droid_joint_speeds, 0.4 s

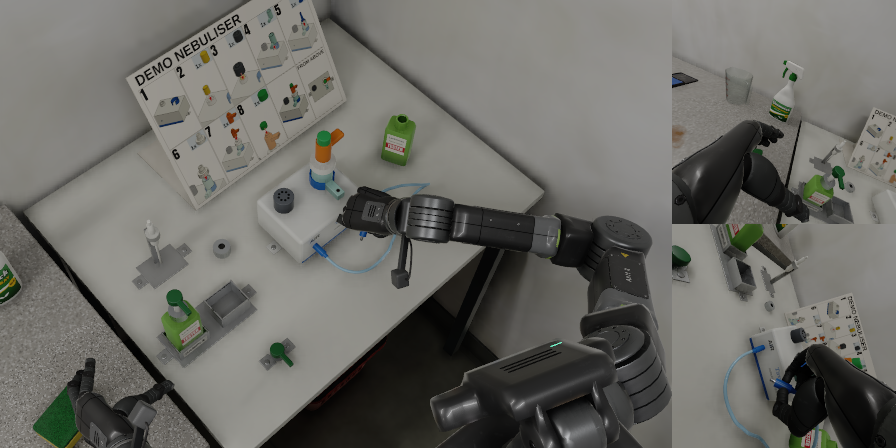R joints 40 49 -50 114 31 -67 10, 493 -228 111, 26 -31 -92, 80 60 2, 0, tips 18 35 106, 18 57 108, 7 45 63, -10 43 56, -22 41 51. L joints 0 29 11 136 30 -71 76, 439 261 232, 53 -63 -57, -77 -64 0, 96, tips 15 12 123, 21 -106 124, 4 -106 125, -13 -107 122, -28 -104 102. Torso joints 397. Base. Camera -30 298 1322, 39 -34 -85, -60 -80 5

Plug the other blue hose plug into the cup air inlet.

[0.15, -0.01, -0.18, -0.15, -0.46, 0.44, -0.60, 1.00, 0.001, 0.014, -0.010, 0.001, -0.010, -0.008, 0.000, 0.000, 0.000, 0.000, 0.000, 0.000, 0.000, 0.000, 0.000, 0.00, 0.00, 0.00, 0.00, 0.00, 0.00, 0.00, 0.00, 0.000, 0.000, 0.000, 0.000, 0.000, 0.000, 0.000, 0.000, 0.000, 0.000, 0.000, 0.000, 0.000, 0.000, 0.000, 0.000, 0.000, 0.000, 0.000]
